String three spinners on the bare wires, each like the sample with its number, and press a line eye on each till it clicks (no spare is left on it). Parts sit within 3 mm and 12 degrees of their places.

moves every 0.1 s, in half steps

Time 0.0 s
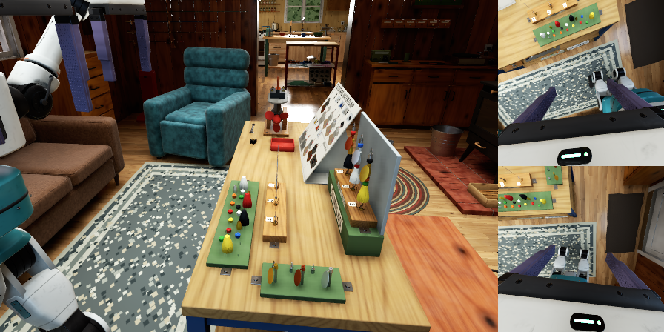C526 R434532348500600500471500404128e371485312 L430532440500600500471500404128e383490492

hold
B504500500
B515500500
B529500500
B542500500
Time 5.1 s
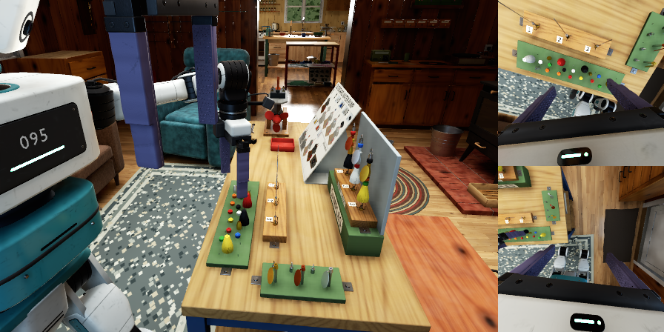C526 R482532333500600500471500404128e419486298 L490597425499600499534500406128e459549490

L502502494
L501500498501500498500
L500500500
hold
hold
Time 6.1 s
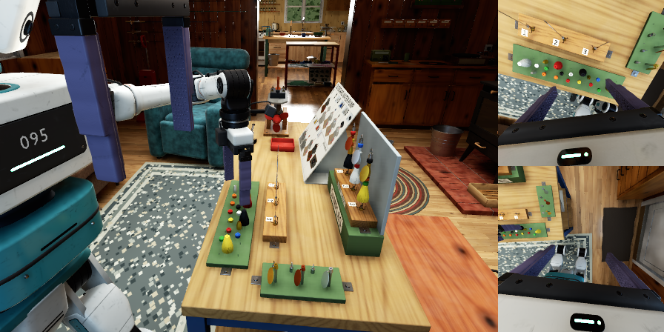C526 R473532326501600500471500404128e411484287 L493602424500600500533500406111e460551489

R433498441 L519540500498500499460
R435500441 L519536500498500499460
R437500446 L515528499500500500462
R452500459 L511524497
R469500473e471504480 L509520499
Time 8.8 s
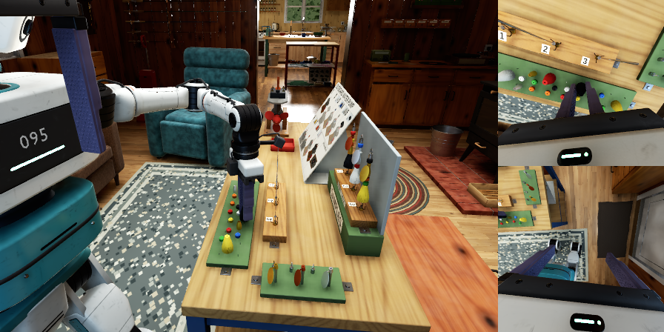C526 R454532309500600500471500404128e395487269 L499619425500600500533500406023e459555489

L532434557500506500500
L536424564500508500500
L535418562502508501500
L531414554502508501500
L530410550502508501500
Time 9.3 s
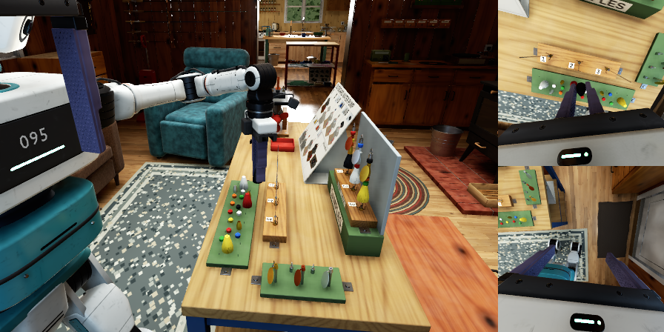C526 R454532310500600500471500404128e395487269 L508598441500600499526499403023e456549492

L531414554502508501500
L535424562501508498500
L544452573501508498500
L548478580502508501500e504488495
L541498570502506501500e503492497
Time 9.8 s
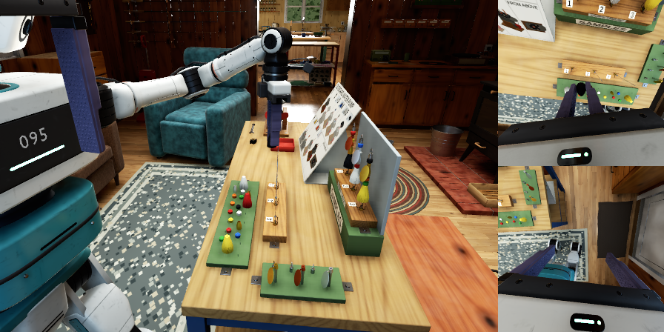C526 R454532310500600500471500404128e395487269 L519581459499600499518499402023e458545490

L530508551503504499500e500498500
L516508528
L506504508
hold
hold
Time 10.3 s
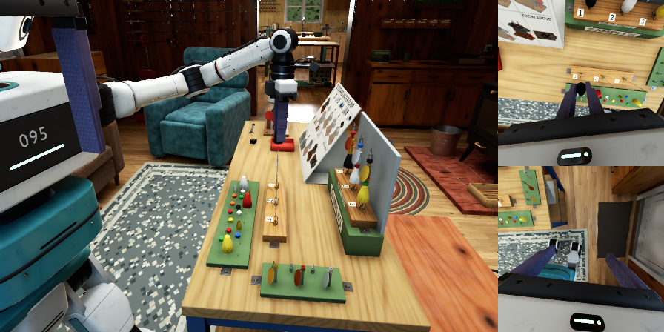C526 R454532310500600500471500404128e395486269 L523582466499600500517500401023e459545490

L500504500
L500508500
L500510500
L500510500
L500510500
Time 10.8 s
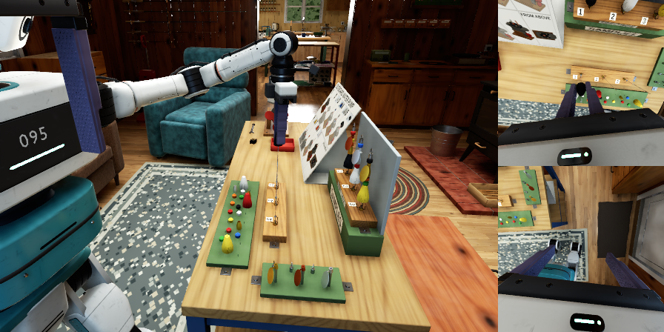C526 R454532310500600500471500404128e395486269 L523584466499600500517500401023e458545490

L500510500
hold
hold
hold
hold
L500516500
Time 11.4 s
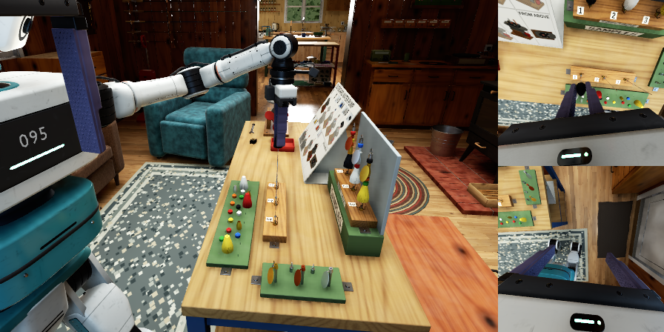C526 R454532310500600500471500404128e395486269 L523585466499600500517500401023e458546491

L500534500
L500556500
L501570498
L500576500
L500574500
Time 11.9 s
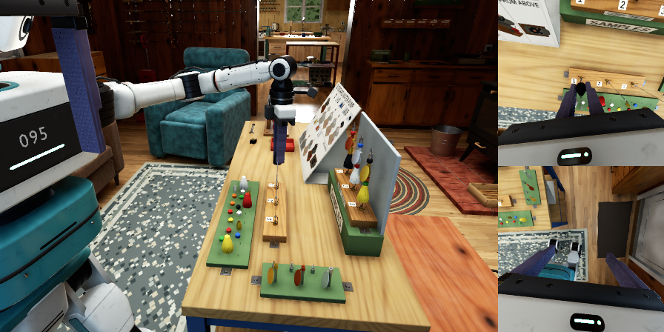C526 R454532310500600500471500404128e395486269 L523601466499600500517500401023e455549493

L500564500
L500552500
L500536500
L500522500501500498514
L500512500
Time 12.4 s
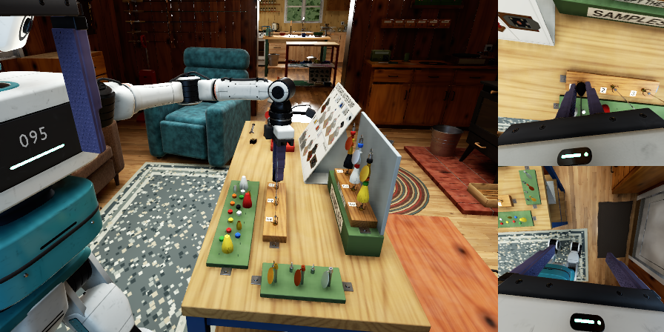C526 R454532310500600500471500404128e395486269 L523614466500600500517500401023e454552494

hold
hold
hold
hold
L486496498
L471494493500502500500
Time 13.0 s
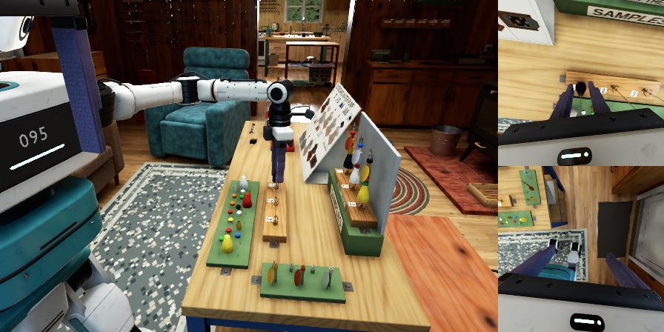C526 R454532310500600500471500404128e395486269 L522614466500600500517500401037e452552495

L450494484500510500500
L434494477500516500485
L431500467499518502500
L437508459499518502500
L452514466499514502500
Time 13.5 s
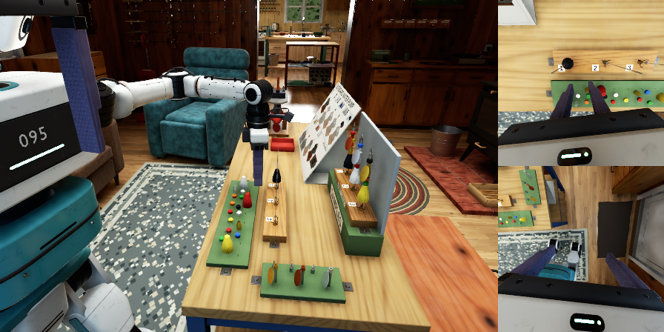C526 R454532310500600500471500404128e395486269 L506614458500600501503500400036e443549500

L469514480497508501500
L484508491497504501500
hold
hold
L500500500500500500500
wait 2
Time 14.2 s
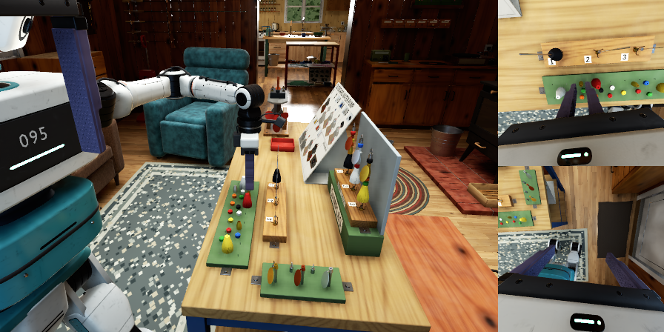C526 R454532310500600500471500404128e395486269 L501616455500600500499500400022e441549501

L502512501
L502526501
L500536500
L500536500
L500528500
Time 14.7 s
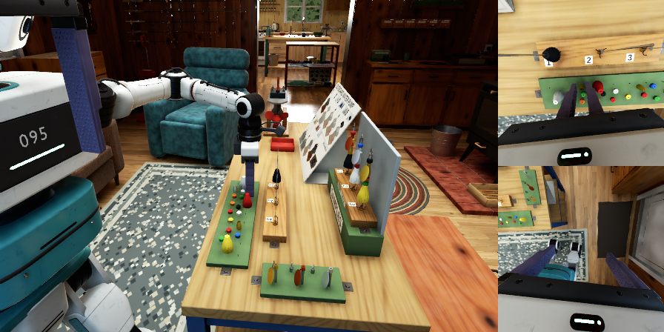C526 R454532310500600500471500404128e395486269 L501623456500600500499500400022e441549501

L500518500
L500510500
hold
hold
L500498500500500500478
hold
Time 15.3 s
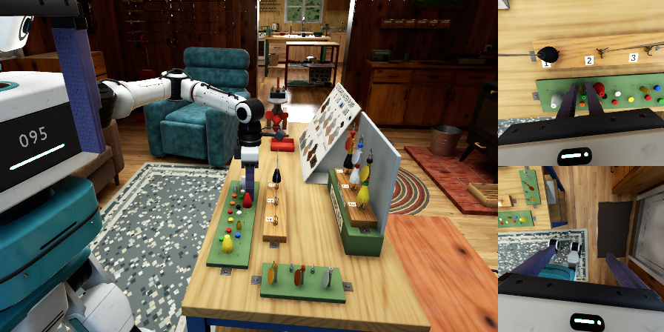C526 R454532310500600500471500404128e395486269 L501625455500600500499500400022e442550501

hold
hold
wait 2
L500498500
L500482500
L501460503
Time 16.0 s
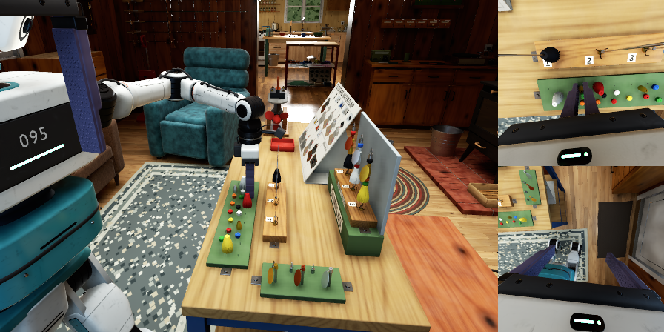C526 R454532310500600500471500404128e395486269 L501622456500600500499500400012e441550501

L509436505
L518418508500502500500
L527412513
L536412518502502501500
Re500502500 L544416520502504501500e540492479
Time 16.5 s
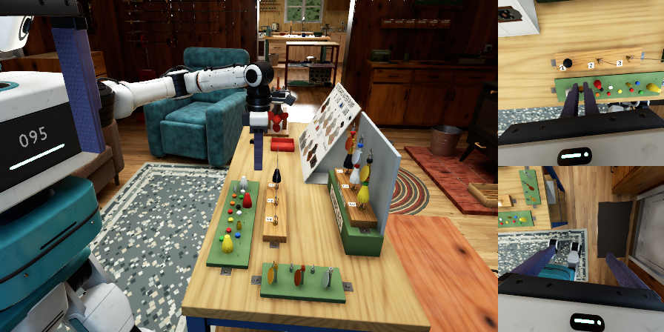C526 R454532310500600500471500404128e395486269 L509599459500600500497500400012e445549499

L550418522
L553422525500502500500
L551434525500502500500
L544462520503502499500
L533488515503502499500
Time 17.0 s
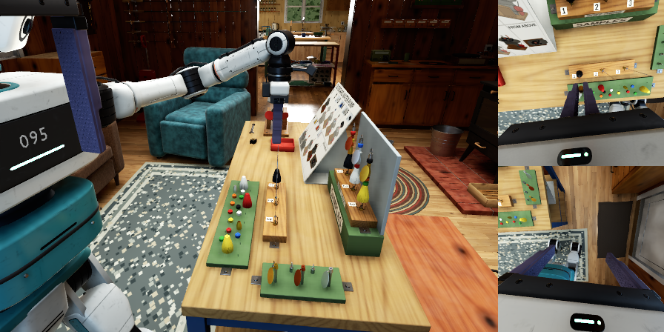C526 R454532310500600500471500404128e395487269 L521583465500600500495500400012e457546491

L518502510
L505502504
hold
hold
L502506501
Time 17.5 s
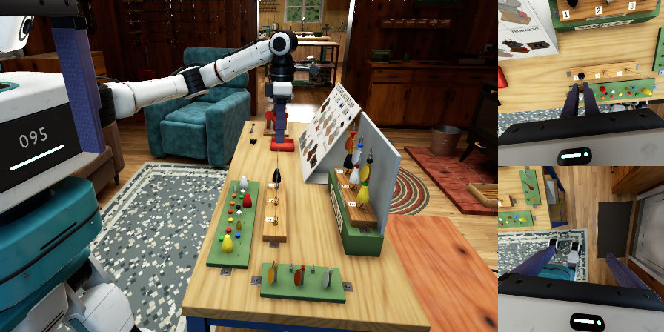C526 R454532310500600500471500404128e395487269 L523583466500600500495500400012e458546490

L502510501
L500512500
L500516500
L500526500
L500538500
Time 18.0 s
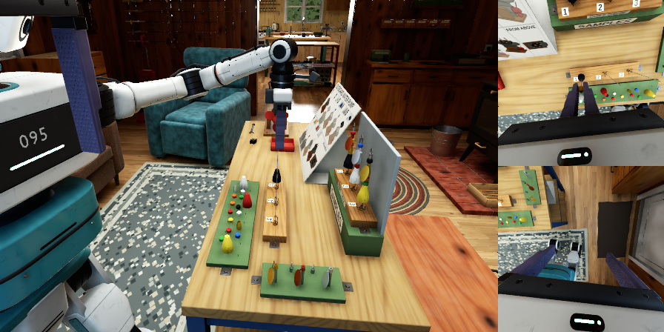C526 R454532310500600500471500404128e395487269 L523589466500600500495500400012e458547491

L500552500
L500562500
L500558500
L500546500
L500530500
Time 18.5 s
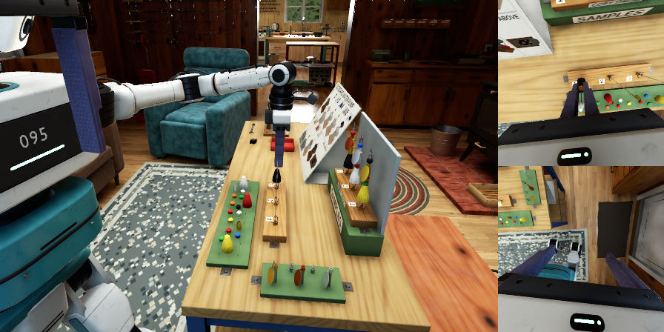C526 R454532310500600500471500404128e395487269 L523603466500600500495500400012e455550493

L500520500500500500514
L500510500
hold
hold
hold
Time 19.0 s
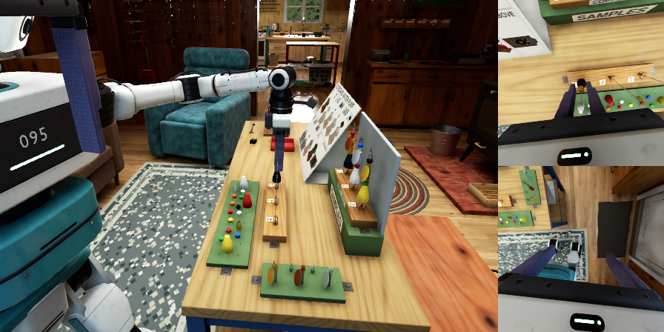C526 R454532310500600500471500404128e395487269 L523605466500600500495500400026e455551493

hold
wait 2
L485498500
L465498499
L443502494500502500500
L426508487500502500496
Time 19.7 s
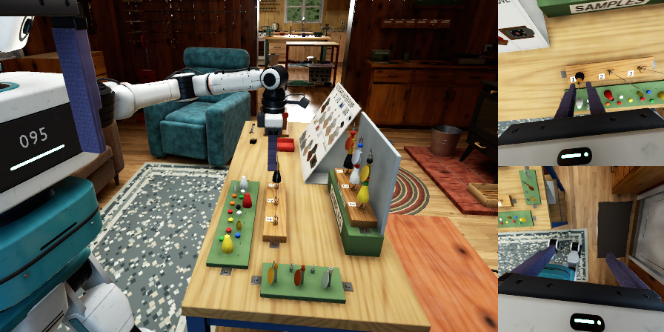C526 R454532310500600500471500404128e395487269 L516605465500600500494500400026e449550497

L419520478500502500500
L419532472497504501500
L423538471497504501500
L429538473499504502500
L446528479
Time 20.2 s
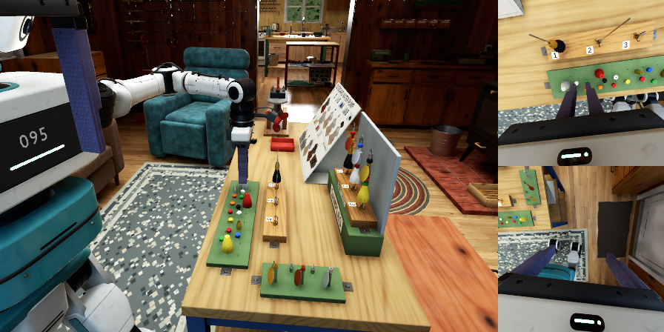C526 R454532310500600500471500404128e395487269 L495613459501600501491501400022e434546504

L463516486
L481508494
L494504498
hold
hold
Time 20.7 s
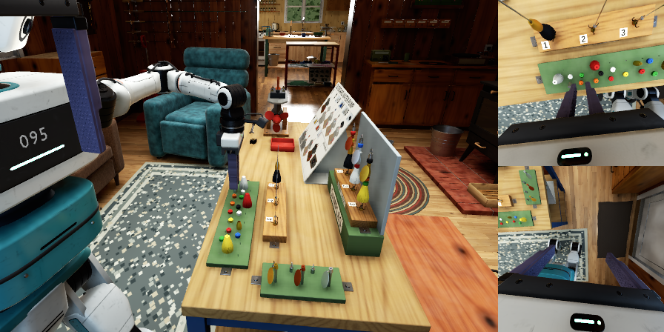C526 R454532310500600500471500404128e395487269 L489616457500600500491500400022e432545504

L500512500
L500526500
L500534500
L502536501
L500530500
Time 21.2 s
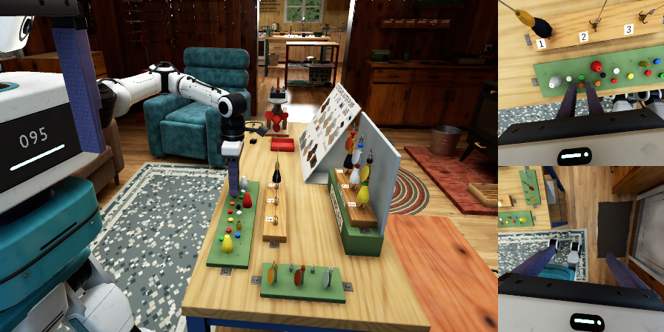C526 R454532310500600500471500404128e395487269 L489623457500600500491500400022e432545504

L500518500
L500508500
hold
hold
L500500500500500500478
hold
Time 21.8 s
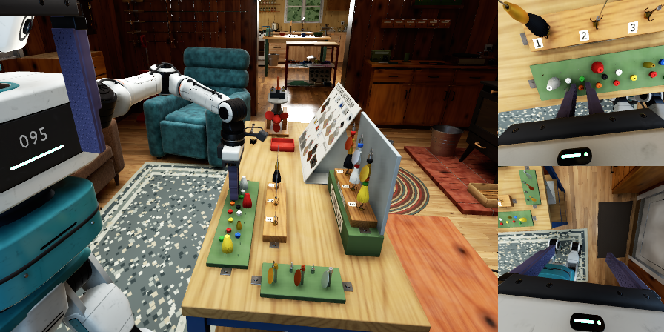C526 R454532310500600500471500404128e395487269 L490625457500600500491500400022e433546504

hold
hold
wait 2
L500496500
L504480501
L510462503
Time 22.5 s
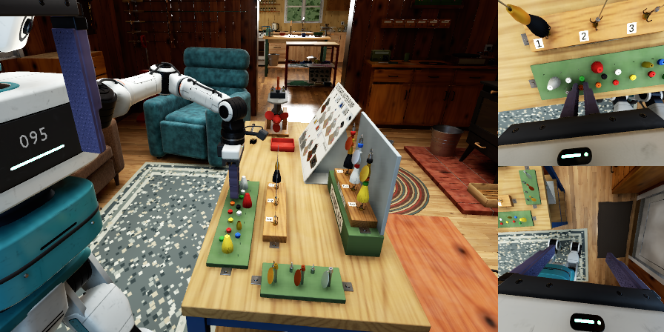C526 R454532310500600500471500404128e395487269 L490623457500600500491500400013e433546504

L530442510
L552428515500498500500
L562422518
L560420517500498500500
L558416516
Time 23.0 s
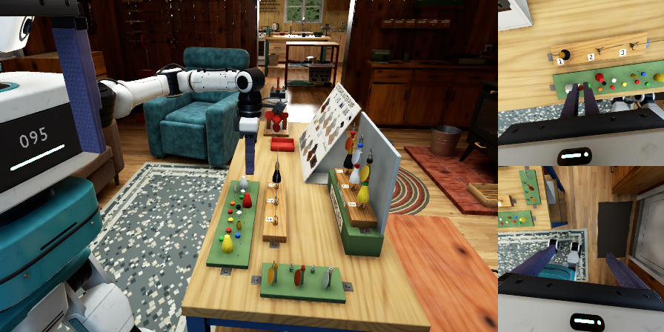C526 R454532310500600500471500404128e395487269 L503604460500600499492499400013e441548501

Re500502500 L558416516502496501500e555498473
L562420518
L563428518503498499500
L554456515
L544480512501498498500
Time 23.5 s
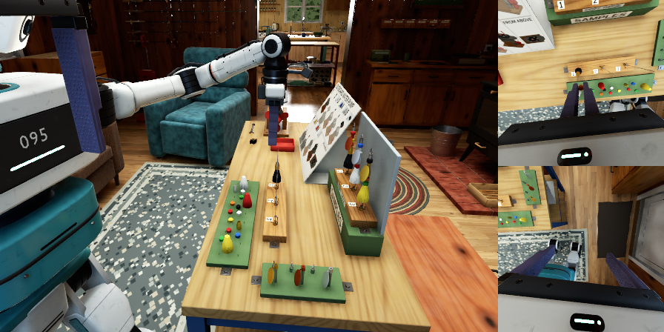C526 R454532309500600500471500404128e395487269 L519584465499600499494499400013e456546492

L527496509
hold
hold
hold
L500506500
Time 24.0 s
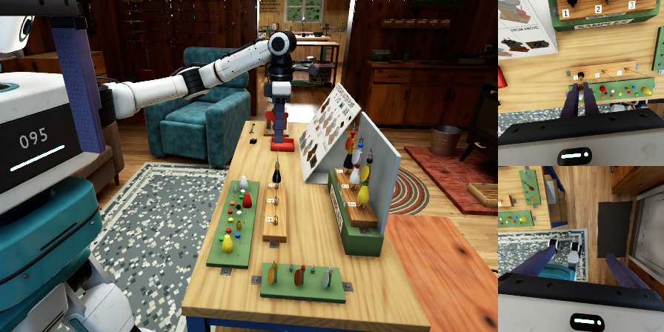C526 R454532310500600500471500404128e395487269 L522583466500600500495500400013e458546491

L500510500
L500512500
L500516500
L500528500
L500540500
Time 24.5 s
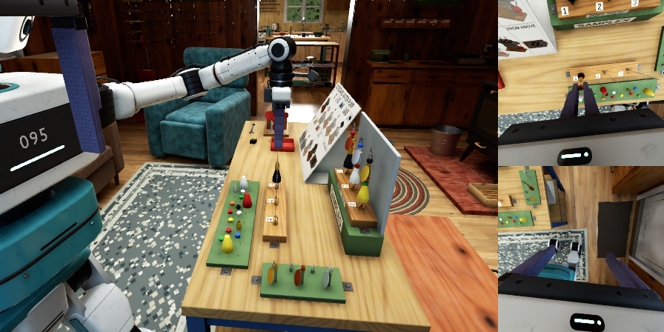C526 R454532309500600500471500404128e395487269 L522588466500600500495500400013e457547492

L500548500
L500548500
L500536500
L500524500500500500514
hold
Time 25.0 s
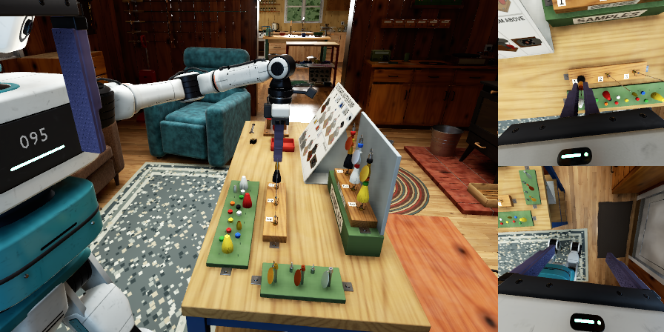C526 R454532310500600500471500404128e395487269 L522599466500600500495500400013e455550493

hold
L500500500
hold
hold
L478496497
L455494490
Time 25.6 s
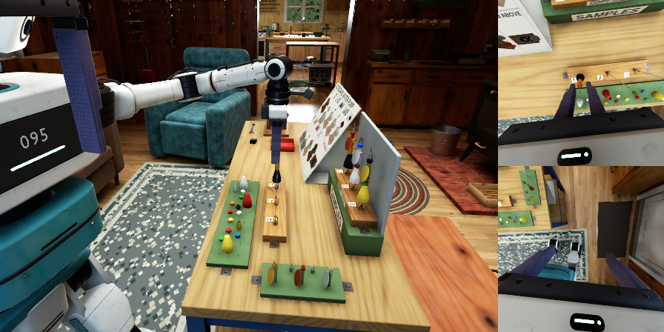C526 R455532310500600500471500404128e395487269 L519599465500600500495500400027e453550494

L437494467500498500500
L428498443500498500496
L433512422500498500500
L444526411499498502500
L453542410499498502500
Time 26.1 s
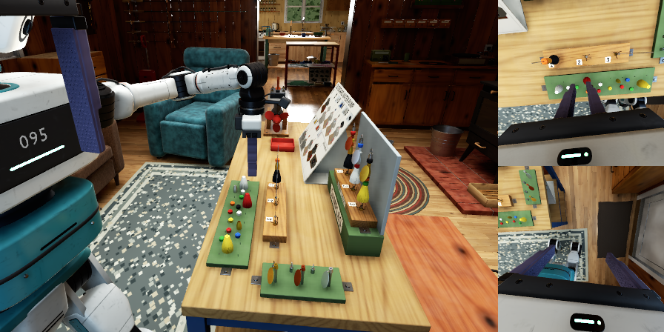C526 R454532310500600500471500404128e395487269 L502602447501600501496501400023e448549498

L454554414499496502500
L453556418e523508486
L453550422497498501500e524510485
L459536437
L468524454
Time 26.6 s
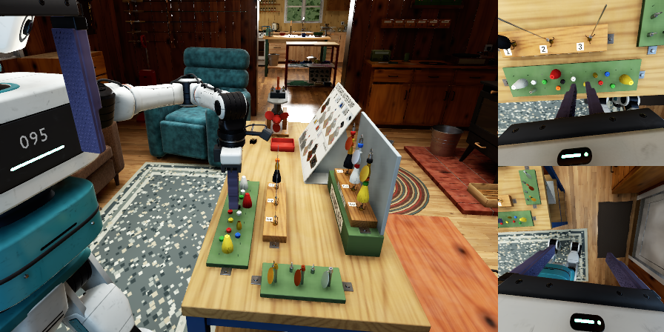C526 R454532310500600500471500404128e395487269 L489615426500600501499501400023e455554493

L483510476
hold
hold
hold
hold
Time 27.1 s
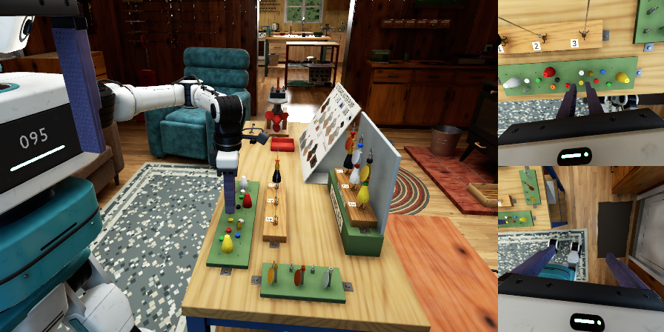C526 R454532310500600500471500404128e395487269 L488616425500600500499500400023e455554492

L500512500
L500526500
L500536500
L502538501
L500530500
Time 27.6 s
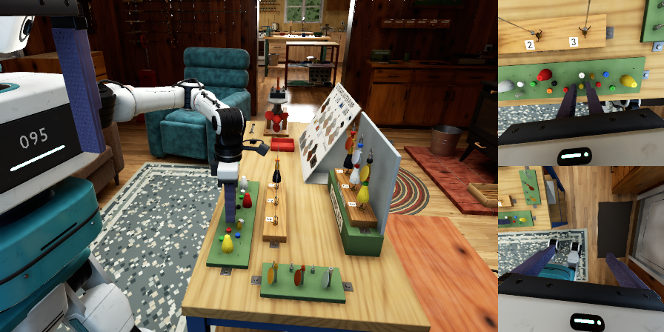C526 R454532310500600500471500404128e395487269 L488624425500600500499500400023e455556492

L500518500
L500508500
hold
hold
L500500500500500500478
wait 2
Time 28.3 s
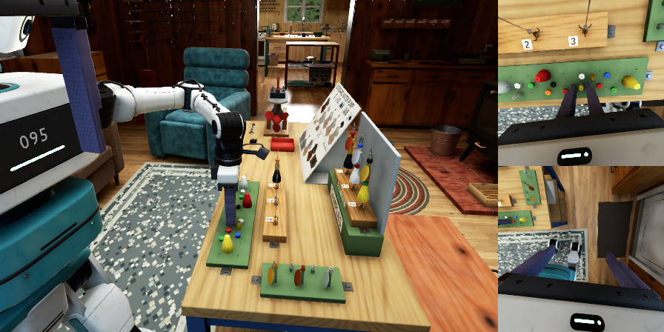C526 R454532310500600500471500404128e395487269 L488625425500600500499500400016e455556492

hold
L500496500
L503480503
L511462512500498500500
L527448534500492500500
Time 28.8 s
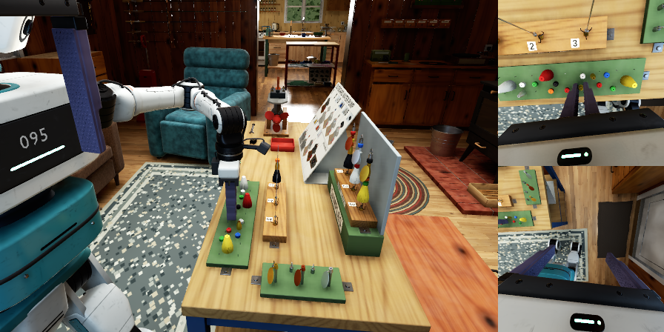C526 R454532310500600500471500404128e395487269 L489621426500600500499500400013e455555493

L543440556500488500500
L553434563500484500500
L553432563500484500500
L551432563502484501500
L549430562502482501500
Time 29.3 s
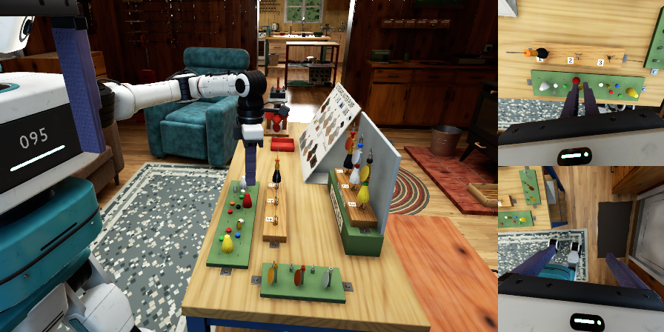C526 R454532310500600500471500404128e395487269 L503603443499600499513499401013e451550495

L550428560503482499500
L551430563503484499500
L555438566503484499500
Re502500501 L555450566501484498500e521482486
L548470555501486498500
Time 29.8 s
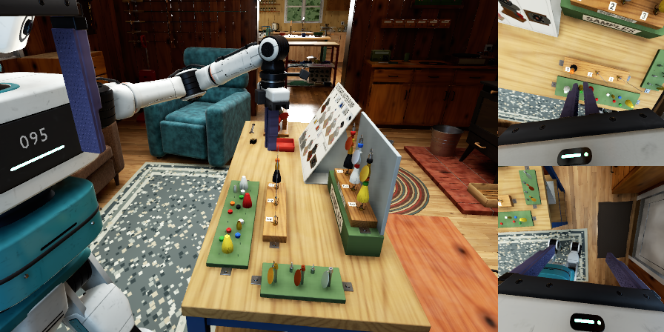C526 R454532310500600500471500404128e395487269 L517585460499600499529499404013e456547492

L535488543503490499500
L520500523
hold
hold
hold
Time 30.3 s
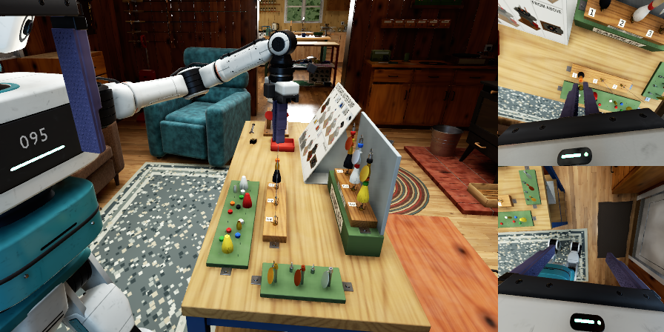C526 R454532310500600500471500404128e395487269 L522583466500600500533500406013e458546491

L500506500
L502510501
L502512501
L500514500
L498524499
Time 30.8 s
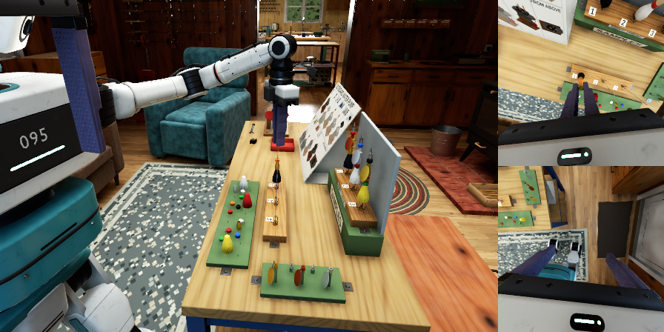C526 R454532310500600500471500404128e395487269 L522586466500600500533500406013e457547491

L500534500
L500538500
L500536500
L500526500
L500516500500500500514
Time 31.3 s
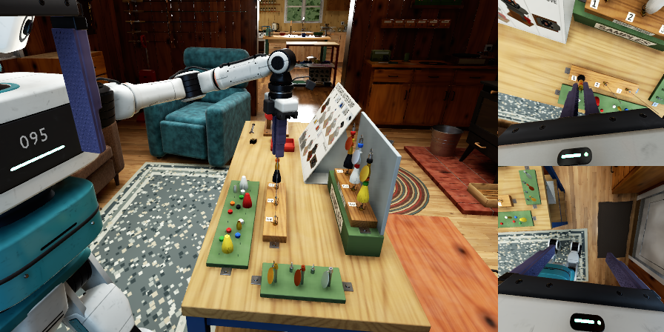C526 R454532310500600500471500404128e395487269 L522595466500600500533500406013e455549493

L500508500
hold
hold
hold
hold
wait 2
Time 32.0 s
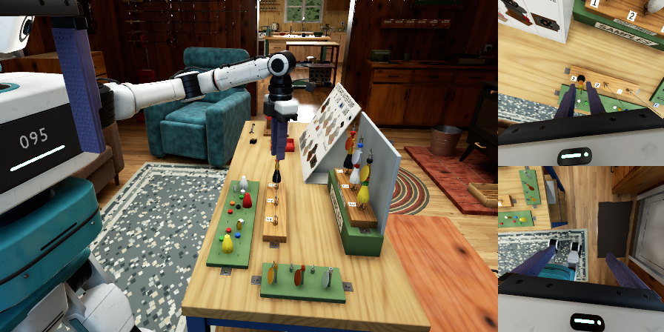C526 R454532310500600500471500404128e395487269 L522596466500600500533500406027e455549493

L481500494500496500500
L459502491500492500500
L435518500500482500500
L421540510500472500507
L421558523498466499500
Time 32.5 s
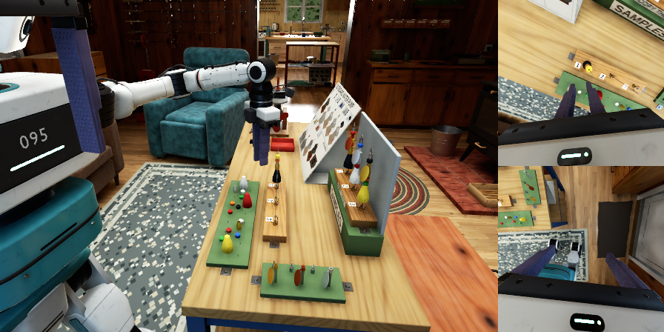C526 R454532310500600500471500404128e395487269 L507602467501600501548500412027e444548500

L431566531497466501500
L448554525497474501500
L462534515499482502500
L479516508
hold
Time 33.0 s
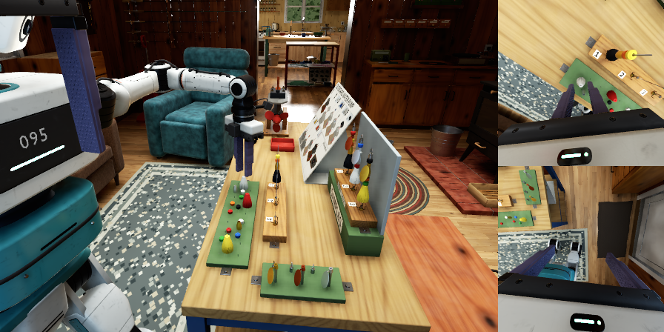C526 R454532310500600500471500404128e395487269 L496612471500600500563500423034e429544505

hold
hold
L500514500
L500532500
L500542500
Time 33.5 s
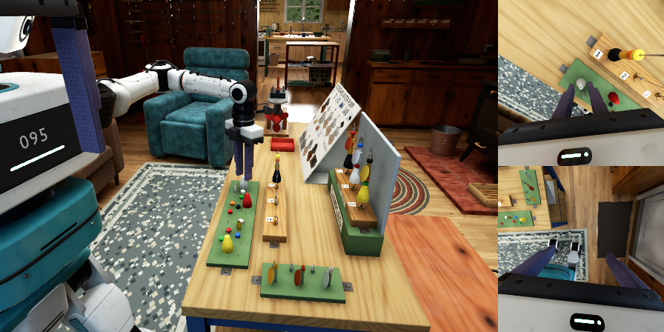C526 R454532310500600500471500404128e395487269 L496617472500600500563500423034e430544505

L500544500
L500536500
L500524500
L500510500
hold
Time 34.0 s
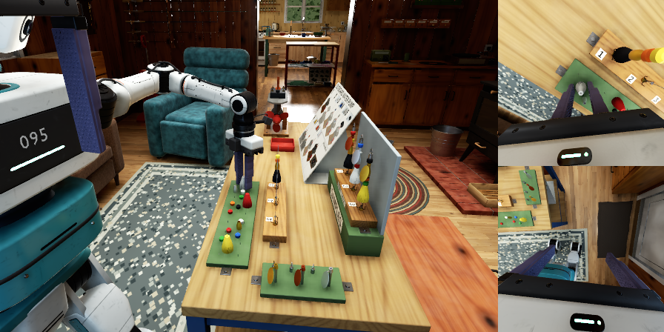C526 R454532310500600500471500404128e395487269 L496624472500600500563500423034e430545505

hold
L500500500500498500467
hold
hold
hold
hold
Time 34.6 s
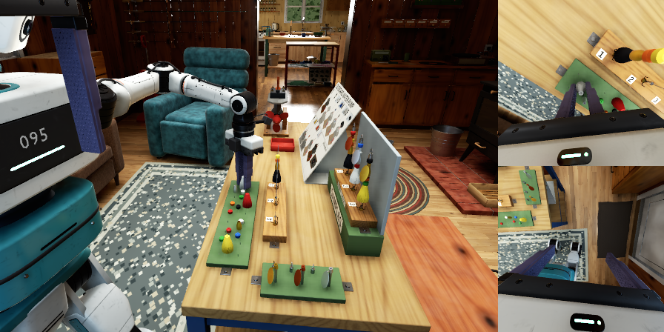C526 R454532310500600500471500404128e395487269 L496624472500600500564500423023e430545505

hold
L500496500
L503480497
L507460490500502500500
L522440471500508500500
L538428453500516500500
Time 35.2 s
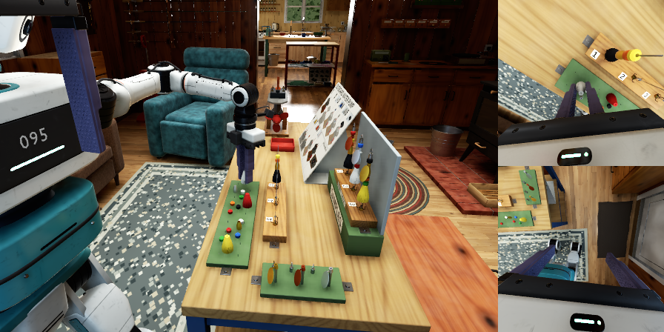C526 R454532310500600500471500404128e395487269 L499616468500600500562500421023e433546504

L545422445500520500500
L545418445500520500500
L542416448500520500500e574504465
L541416450500520500500e574494460
L544420447500520500500e576490453
